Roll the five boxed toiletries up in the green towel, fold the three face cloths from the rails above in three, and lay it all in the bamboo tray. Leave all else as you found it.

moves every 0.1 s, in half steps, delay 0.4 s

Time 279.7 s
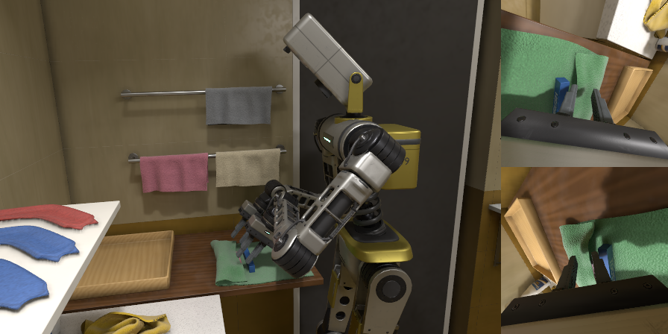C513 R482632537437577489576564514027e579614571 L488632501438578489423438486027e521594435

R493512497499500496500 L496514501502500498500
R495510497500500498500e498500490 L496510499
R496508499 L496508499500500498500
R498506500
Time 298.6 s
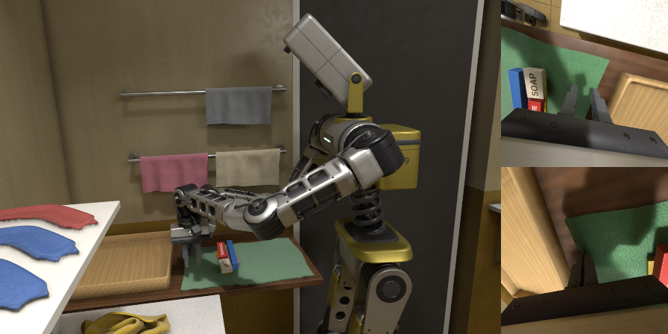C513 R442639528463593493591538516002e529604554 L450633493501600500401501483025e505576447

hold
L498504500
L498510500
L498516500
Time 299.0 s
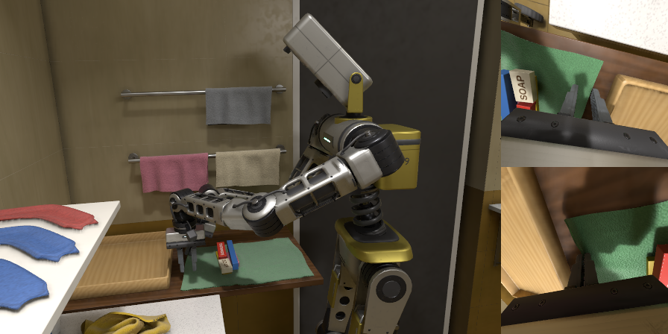C513 R442639528463593493591538516002e529604554 L449635492501600499401500483025e505575448

L500522500500498502500
L500522500
L500520500
L498516500
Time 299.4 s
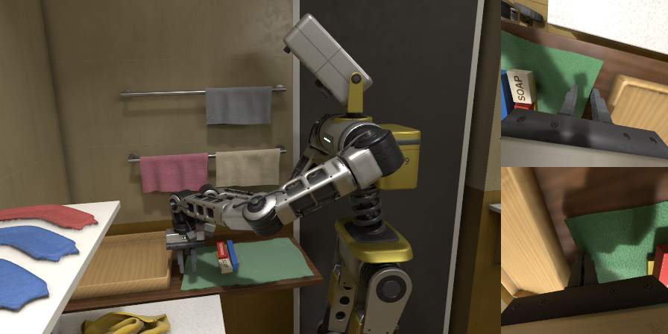C513 R442639528463593493591538516002e529604554 L448636492501600499401500483025e505576449

L498512500
hold
hold
hold
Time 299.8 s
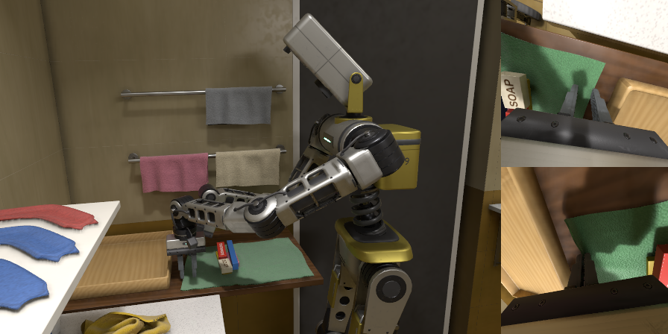C513 R442639528463593493591538516002e529604554 L448641492500600500402500482025e506577450

L500500500502500500500
L500504500
L500506500
L500506500
L500502500500500500495
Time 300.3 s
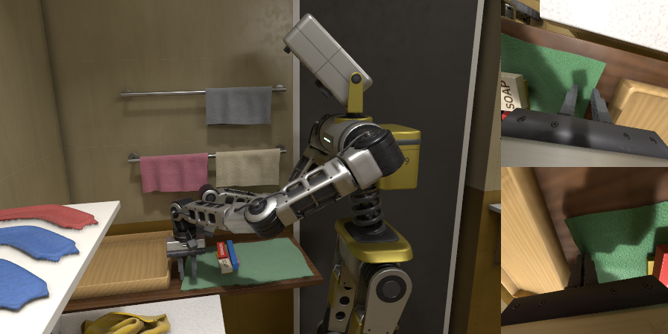C513 R442639528463593493591538516002e529604554 L448642492500600500402500482025e506577450

L502502500
L504504501500500500495
L506504501
L506504501500500500494
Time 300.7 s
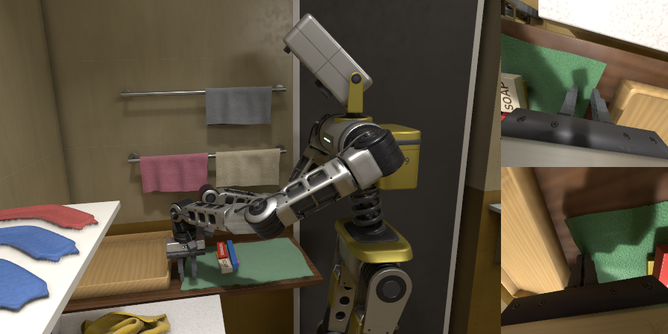C513 R442639528463593493591538516002e529604554 L448643492500600500402500482025e506578450

L506504501
L506504501500500500497
L506506501
L506506501
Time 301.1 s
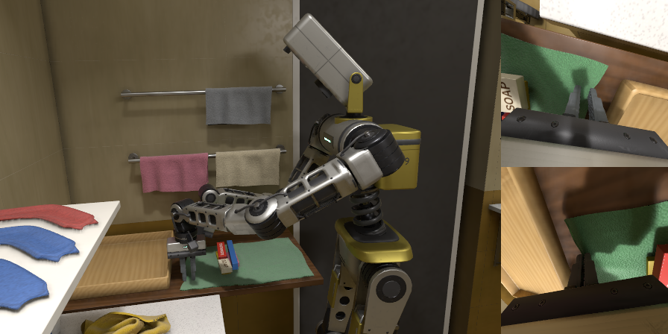C513 R442639528463593493591538516002e529604554 L449643492500600500402500482009e507578450

L508506500
hold
hold
L504508499
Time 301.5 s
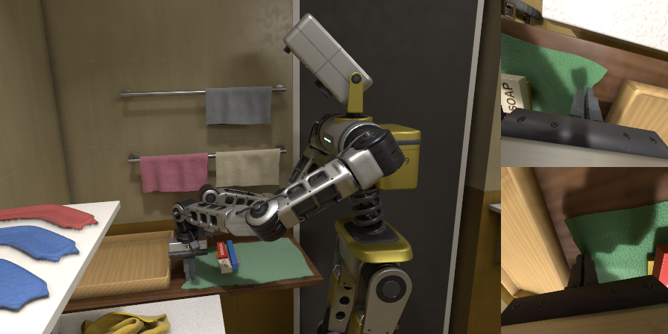C513 R442639528463593493591538516002e529604554 L450643493499600501402499482004e507579449

hold
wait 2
R500498500 L504504499498500502500
R500492500500500502500 L504498499496500509500
R502486502499500504500 L506492499495500513500
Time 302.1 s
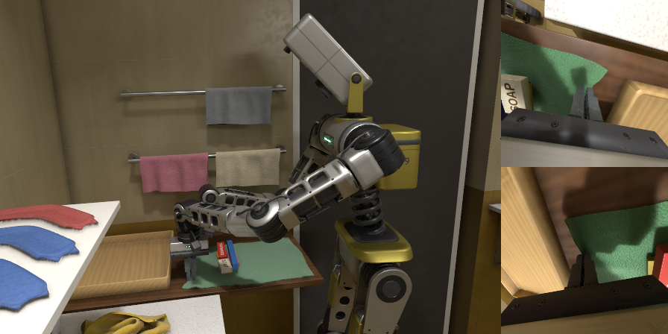C513 R442639528463593493591538516002e529604554 L450643493499600501402499482004e507579448

R507482503499500506500 L506482501496500519500
R511478502500500508500 L509474502495500524495
R513472501500500508500 L511470502493500526500
R517466502498500511500 L515464503494500528500
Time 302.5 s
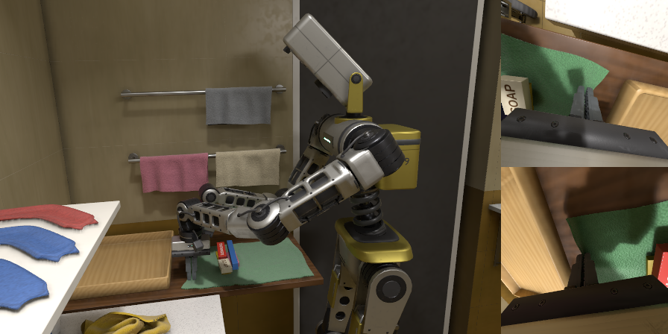C513 R442638528462592493591539516002e529604554 L451642493494600499402494483004e508580447

R521464504497500513500 L519460504494500530500
R526462505497500513500 L526460505495500532500
R530462506499500513500 L528460504494500530500
R535466509499500513500 L532464505496500528500
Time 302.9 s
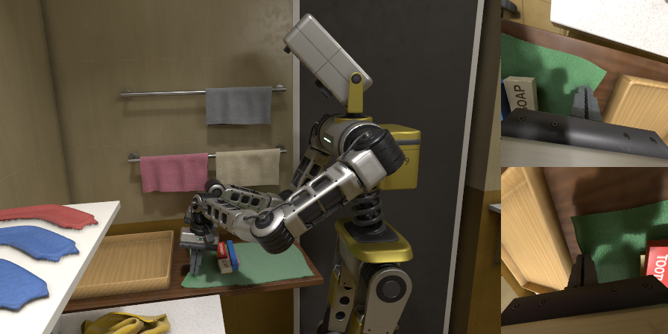C513 R444633529456590493588544516002e532606556 L453636493477597495404476483002e510582440

R541468508497500515500e547516508 L539468508495500526500
R547472508497500515500 L543476509494500522500
R549480510497500513500 L542482507496500519500
R551490509498500509500 L542490507497500515500
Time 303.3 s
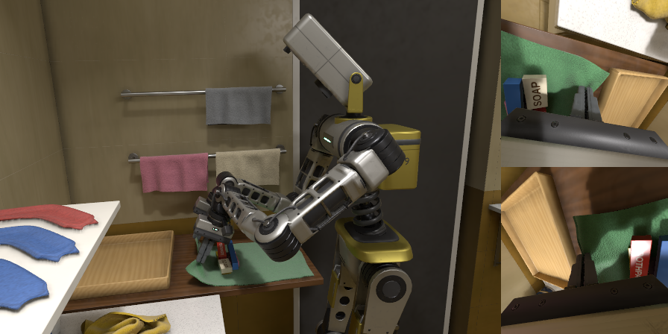C513 R450625530448585491583553515002e538609558 L458628494455589492412455485002e512584434

R551494509499500506500 L542494507497500513500
R551500509499500506500 L541498508498500511500
R549506510 L537502508499500506500
R547516508499500504500e562504513 L530508508499500504500
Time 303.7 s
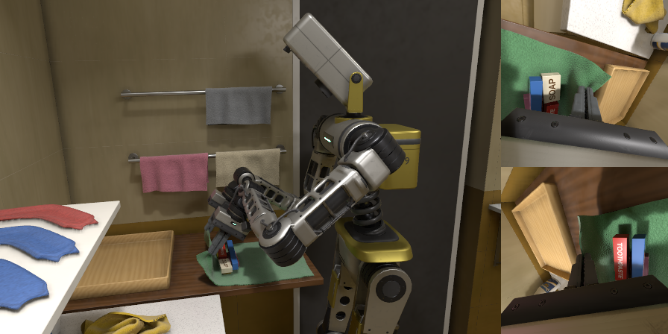C513 R460619532439579489578562514002e549613561 L467623496442581489421441486002e514585432

R545524509499500504500e567502514 L528514504499500504500
R539530508499500504500 L523516503499500504500
R530530506 L519514504
R521532504 L517514504
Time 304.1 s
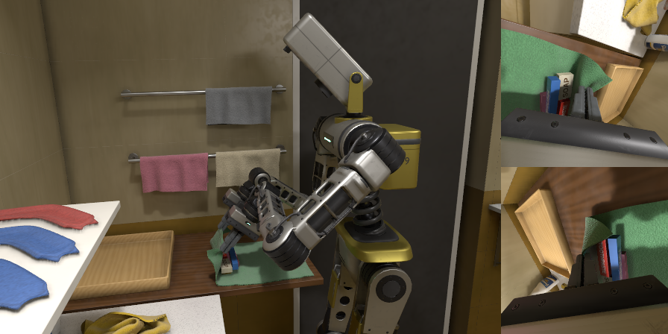C513 R472620534436576489575565513002e564615565 L476623497437576488425435487002e517589432

R519530502 L515514503
R515530503 L513512501
R511528502 L508512500
R504522501 L504508501
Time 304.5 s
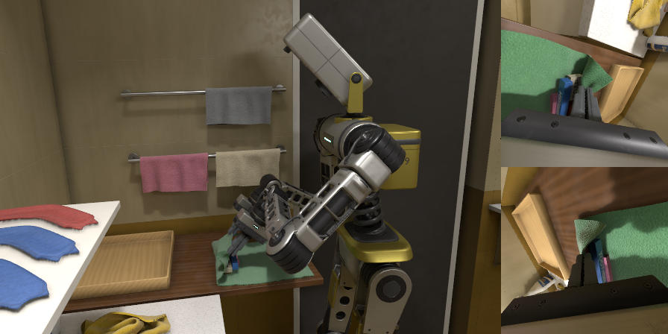C513 R479626535435575488574566513002e574615568 L481626498435575488426434487002e518591433

R502514502 L502506500
R500508502
hold
hold
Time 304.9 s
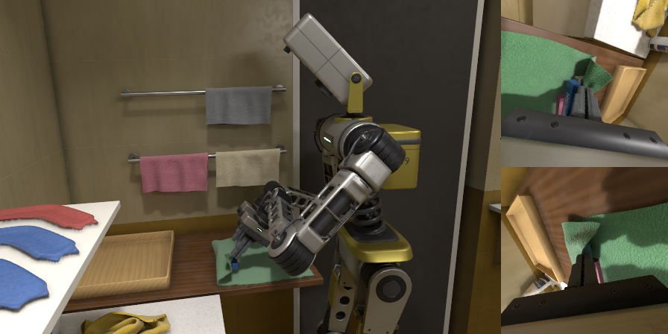C513 R481632535435575488574566513002e580614570 L483628498435575488426434487002e520592433

hold
hold
L500498498498500502510
L500498498498500502507
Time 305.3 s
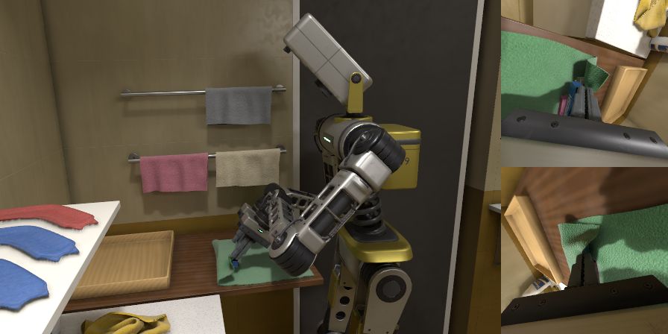C513 R481633536435575488574566513002e580614571 L483629499435575488426434487002e520592433

L500498500
L498498500500500502500
L500498500500500502504
L502498502
L509500502
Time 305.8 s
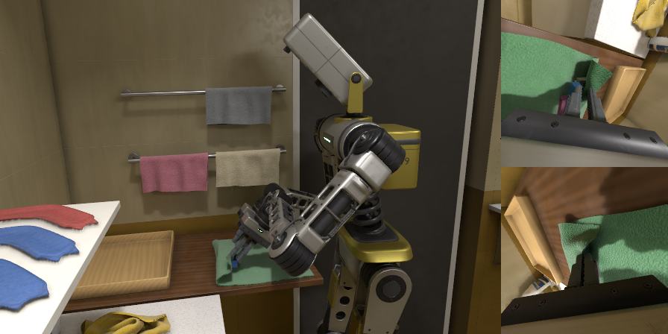C513 R481633536435575488574566513002e580614571 L483628498434574488427433488009e520592433

L517504502e500500502
L521506504
L522506506500500502500
L520510506
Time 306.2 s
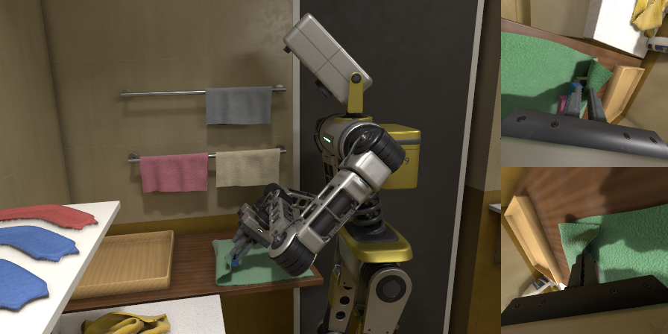C513 R481633536435575488574566513002e580614571 L483628498434574488427433487013e520592433

L519512504500500502500
L517514502
L515514503500500502503
L513512501498500502500
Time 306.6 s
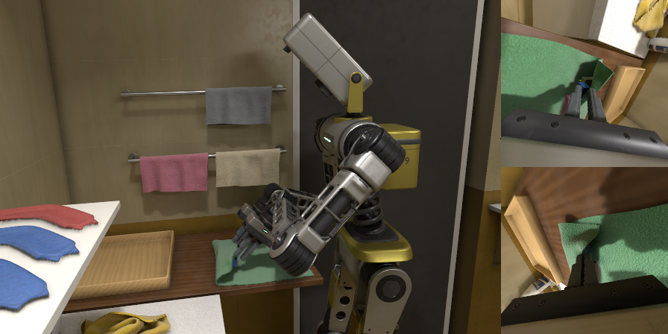C513 R481633536435575488574566513002e580613571 L487629499433574488428432487013e521593434

L511510502498500502500
L507508503
L504506501500500502500
hold
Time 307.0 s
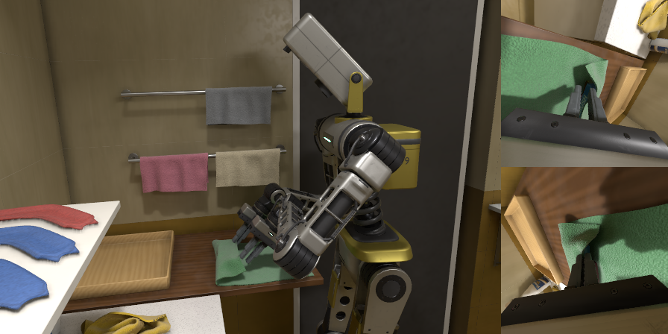C513 R481633536435575488574566513002e580613571 L491632500432572488429431487016e523595435

hold
hold
hold
R500500500500500502510
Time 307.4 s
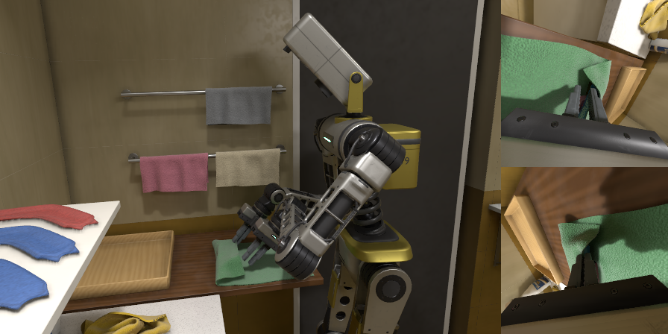C513 R481633536435575488574566513002e580613571 L492634500431571488430430488016e524596435

R500500498500500502506
R502500498
R502500500500500500497
hold
R504502501
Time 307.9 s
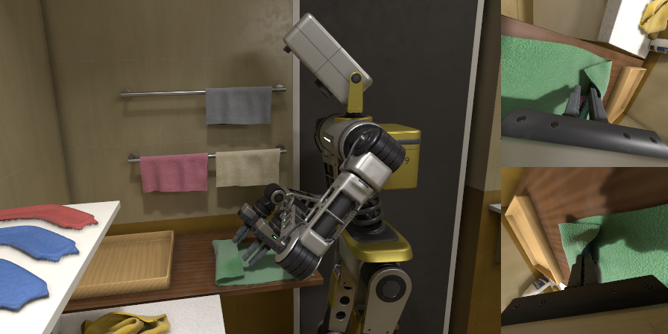C513 R481633536434575488573567513012e580613571 L492634500431571488430430488016e524596435

R506502501500500502500
R509500502500500502507
R511500506498500502500
R512500508
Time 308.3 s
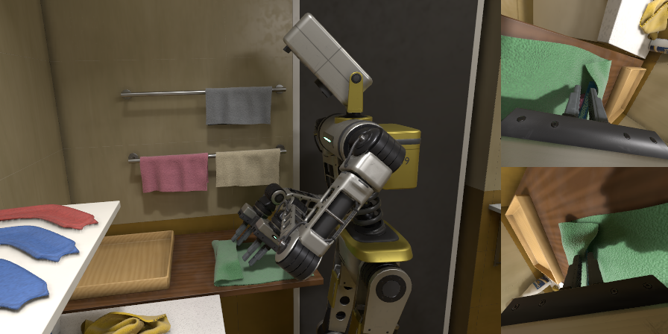C513 R482633536434574488573567513009e581613571 L492633500431571488430430488016e524596435

R510500506500500502500
R507500505
hold
hold
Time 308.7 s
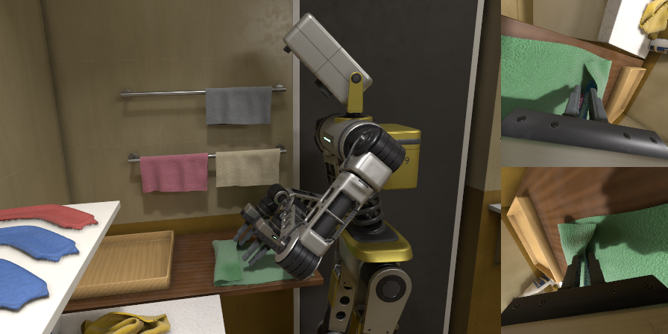C513 R484634536433573488572568513016e584612572 L492634500431571488430430488016e524596435

hold
hold
hold
B496500500
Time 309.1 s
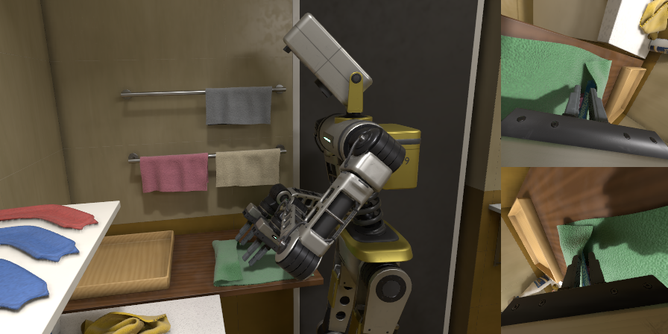C513 R485634537433573488572568513016e585612573 L492634500431571488430430488016e524596435

B485500500
B470500500
B456500500
B447500500
B442500500
B442500500
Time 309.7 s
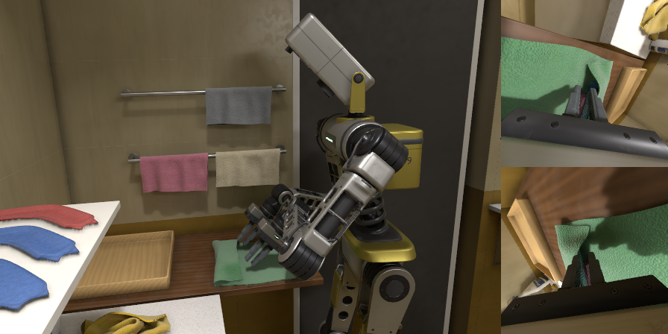C513 R488634537433573488572568513016e588612573 L496634500431572488429430488016e526596435

B447500500
B456500500
B470500500
B485500500
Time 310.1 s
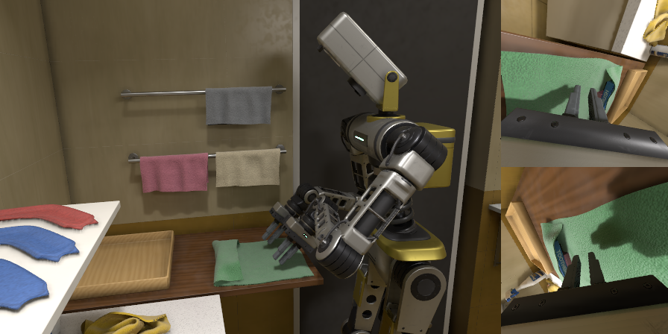C513 R512634538433573488572568513016e609612573 L519634501431571488430430488016e547596436

hold
hold
hold
hold
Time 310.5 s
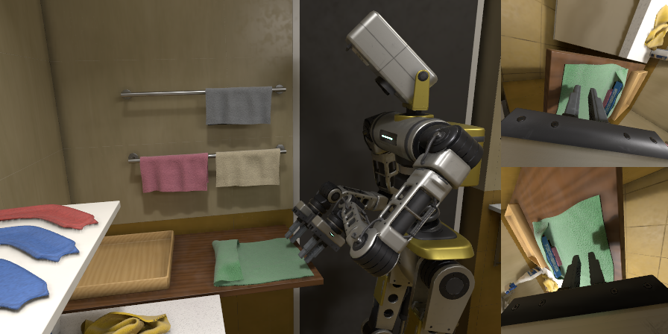C513 R529633538432573488572569513016e628612574 L537633501431571488430430488016e566596436

hold
R498502502501500494500 L500502502501500494500
R499502506503500487504 L501502504503500487503
R500504510504500479500 L499502506504500479500
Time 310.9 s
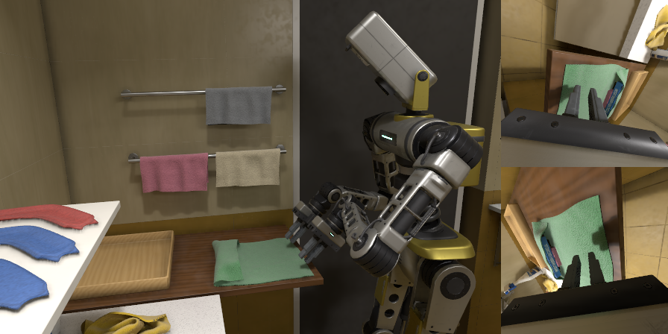C513 R529634538433573488572568513016e629612574 L536634501431571488430430488016e567596436

R501504512505500474500 L499504506504500472503
R499504515506500470500 L500506508505500468500
R501504514505500466505 L500506508507500466500
R501504514505500466500 L500504508507500466500
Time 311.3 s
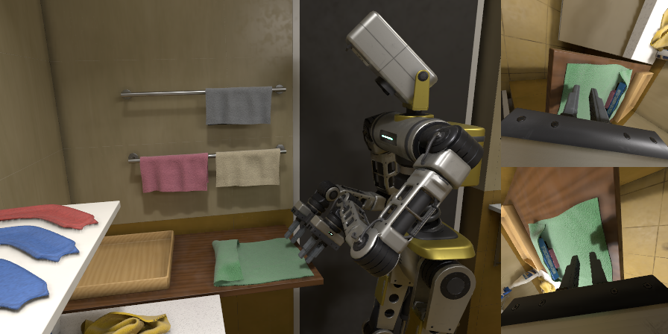C513 R529634539437577489576563514020e627613574 L536634502436576489425435487019e567596436

R501504516507500466500 L502502508507500466505
R501502516507500466500 L502502510507500466500
R501502514505500468504 L502502510507500466500
R503500514504500471500e450496484 L502502510506500470500
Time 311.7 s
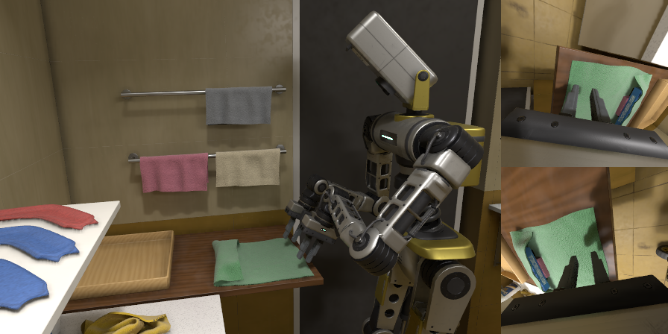C513 R529635542457590492588544516025e616614572 L536635504456589492412455484022e567596437

R503500512505500474500e455494491 L502500508505500474503
R499498504504500481500e454486533 L501500504504500479500
R499500506503500487500e454478569 L500500502503500485500
R502502508502500491500e471482555
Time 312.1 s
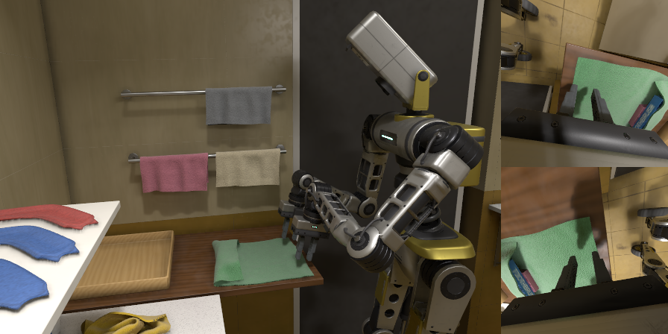C513 R529635546479598496596521517029e603614570 L537635505480598496404479483027e565595439

L500500502
L500500500500500500500
hold
hold
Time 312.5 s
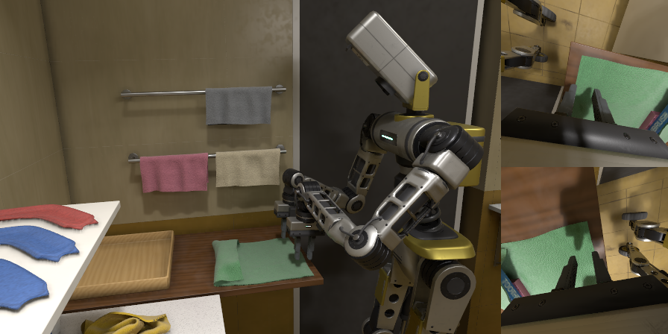C513 R529635547492600499598508518029e593611576 L537635506493600499402493483030e564594440

hold
L498500498
R498500500
hold
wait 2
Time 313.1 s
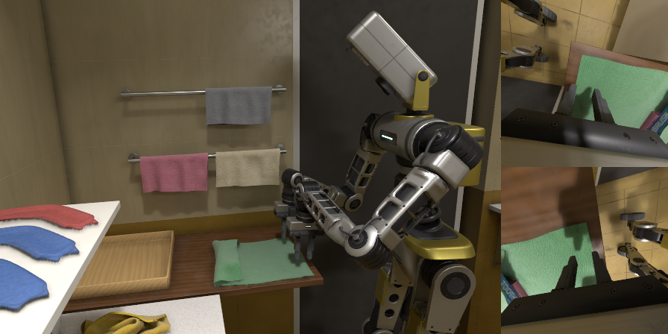C513 R530635547493600499598507518029e591610579 L537635507493600499402493483030e564594441

R500504500 L500506500500500498500
R498510500500502498500 L498512500
R498516500501502494500 L498516500501500496500
R498518498501500494500 L498518500503500493500
R498520498501500494500 L498520498503500493500
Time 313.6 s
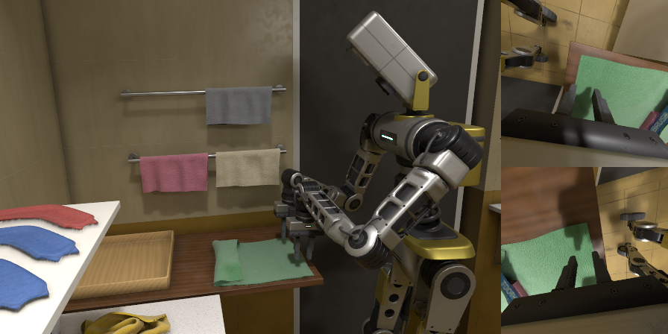C513 R529635547493600499598507518029e591610579 L536635506493600499402493482030e564594441

R498518498501500494500 L498518498501500494500
R498514498 L498514500
R500510498500500498500 L498510502502500498500
hold
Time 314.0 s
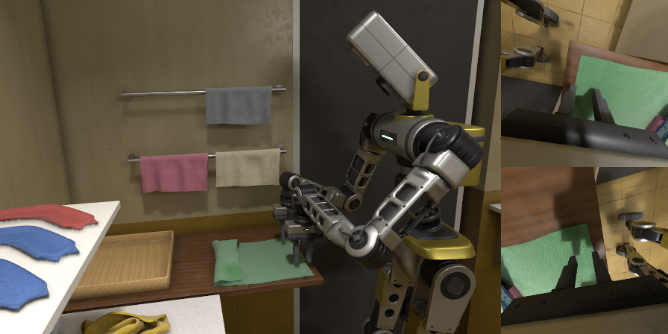C513 R529639547497600499598503517029e591610578 L536639506497600500402497482030e565595441

hold
hold
R500502502
R500504502 L500502500
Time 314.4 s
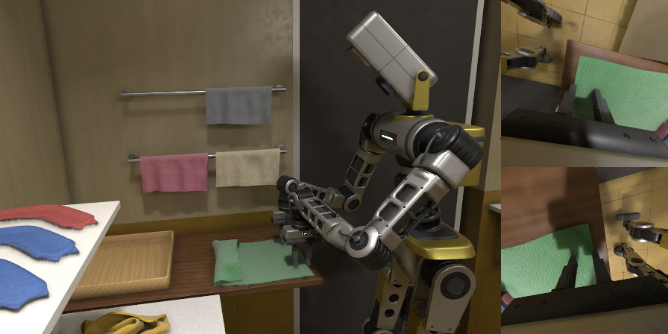C513 R529642547500600500599501517029e590610578 L536642506500600500402500482030e565595441

R500506500 L500504500
R500506500
R498506500502500500496 L500502498500500500494
L498502498
R496506499500500498494 L496502499500500500493
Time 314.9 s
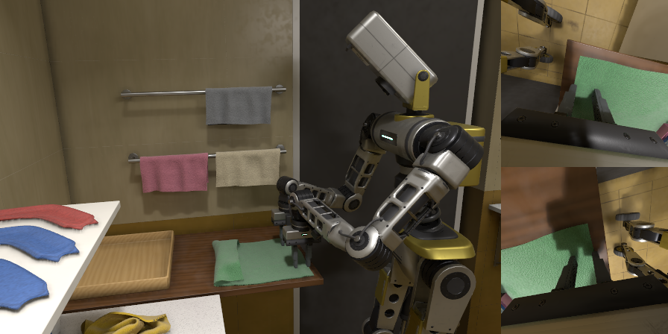C513 R529642547500600499599501517029e590610578 L536642506500600500402500482030e565595441

R496506499 L494504499
R496506499500500500495 L494504499500500500495
R494506499
R494506499500500500496 L496502499500500500496
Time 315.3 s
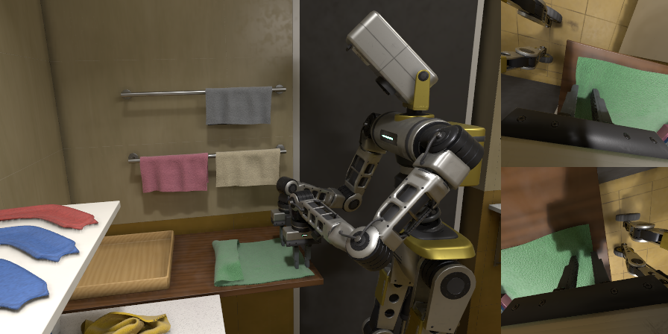C513 R528642547500600500599500517025e590610578 L536642506500600500402500482024e565595441

R494506499 L494504499
R496504499500500500497 L494504499498500500497
R494506499 L494504499
L496504499500500500495
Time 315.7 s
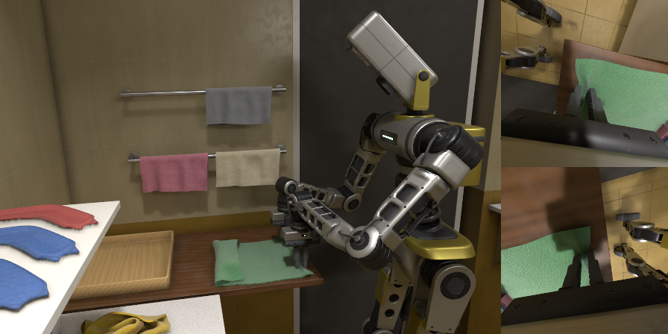C513 R528642547500600500599500517014e589610577 L535643506500600500402500483014e565595441

R496506499 L495504497
R496506499 L495506497
hold
R498506500
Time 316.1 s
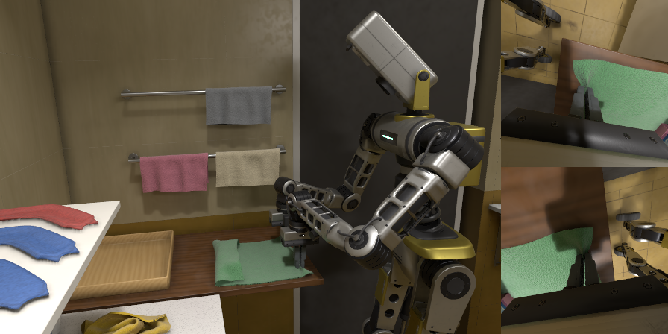C513 R527642547500600500599500517005e588610577 L534643506500600500402500483005e565595442

hold
hold
hold
R498502500499500506500 L498498498497500505500
R498494500499500513500 L498492498496500511500
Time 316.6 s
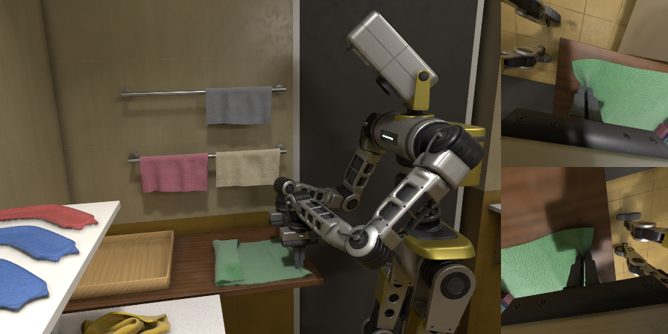C513 R526642547500600500599500517005e588610577 L533643506500600500401500483003e565595441

R498486500498500519500 L498482500496500519500
R496476499495500526495 L498474500495500526500
R494472499494500530500 L494470499494500530500
R492468500495500532500 L492468500493500532500
R489466498495500532500 L490466500493500534500
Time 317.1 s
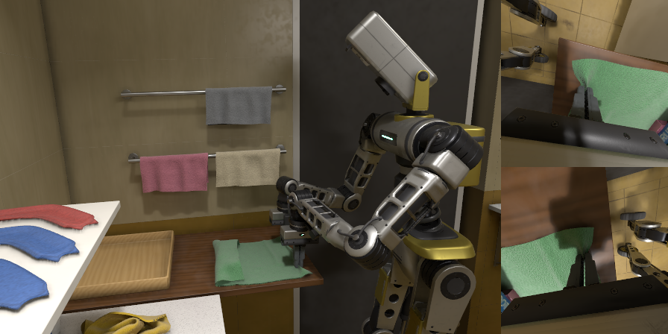C513 R526641547492600499598509517005e591610579 L533641506492600498402492483003e565595441

R487466499493500534500 L489464498493500534500
R487462497493500534500 L487462497493500534500
R485456497495500534500 L485456497495500534500
R474442495495500532500e511500504 L474442495495500532500
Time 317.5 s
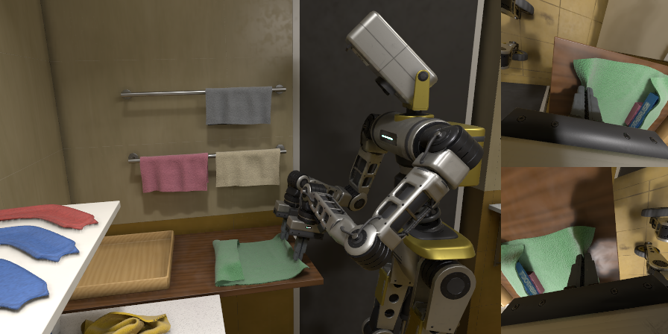C513 R525635546472596495595528517003e596611582 L532635506472596495405472484003e564594440

R464432494494500530500e490500494 L464432494494500528500
R453428492495500526500e469498490 L454430494495500524500
R447432491496500521500e454496487 L449432491496500521500
R442438488498500517500 L443438490498500517500
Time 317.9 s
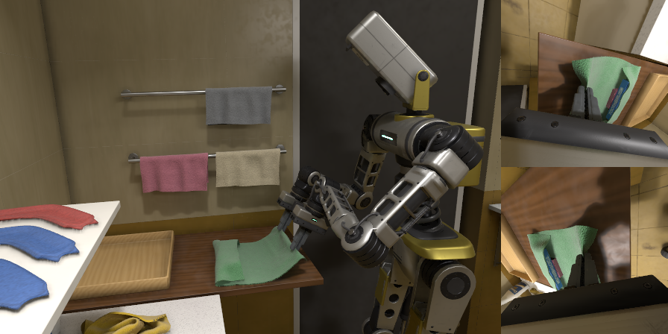C513 R520624546447584491583554515003e603611585 L528624505447584491417446486003e561591440

R438446487499500513500 L438446489497500513500
R434454488498500509500 L434454488498498509500
R434462488497500507500 L432462488499500506500
R438472489 L436472487499500504500
